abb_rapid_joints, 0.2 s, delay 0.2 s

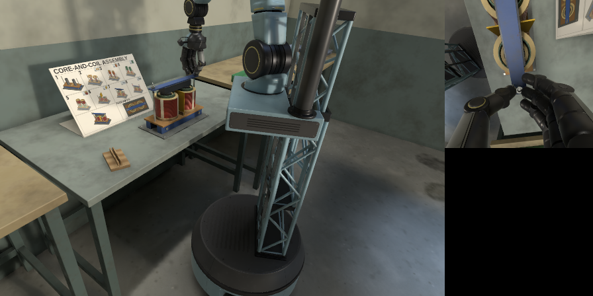R joints 55 13 12 133 -5 34 0, 381 -314 1015, 0 -1 -100, 78 -63 1, 9, tips 0 -17 176, 30 14 178, 0 15 178, -30 14 178. Torso joints 533. Base. Camera 137 994 1394, 4 -85 -53, -99 -10 8
MoveAbsJ [54.9,13.1,11.7,133.1,-5.1,33.7,-0.3], vmax, fine, tool0;
g_MoveTo 9.0;
Set_thumb [0.0,-17.2,176.0];
Set_index [30.3,13.9,177.6];
Set_middle [0.0,15.1,178.1];
Set_ring [-30.3,14.3,178.3];
Set_torso [533.2];
Set_base [0.0,0.0,0.0];

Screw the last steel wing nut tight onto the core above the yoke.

MoveAbsJ [46.8,12.9,2.9,133.3,-1.6,33.1,37.3], vmax, fine, tool0;
g_MoveTo 0.0;
Set_thumb [0.0,-16.2,175.1];
Set_index [30.3,13.3,177.7];
Set_middle [0.0,13.9,177.9];
Set_ring [-30.3,15.0,177.6];
